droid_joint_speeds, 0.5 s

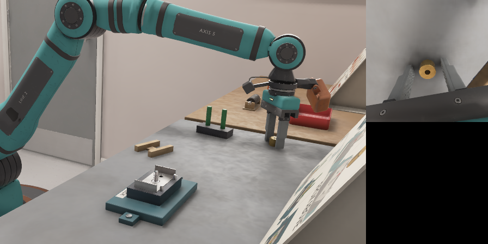R joints -17 28 71 0 81 -30, 894 253 15, 0 0 -100, -73 68 0, 48. Camera 1193 -693 307, -50 82 -26, 84 54 8

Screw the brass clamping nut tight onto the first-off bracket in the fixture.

[0.00, 0.00, -0.01, 0.00, 0.01, 0.00, 1.00]
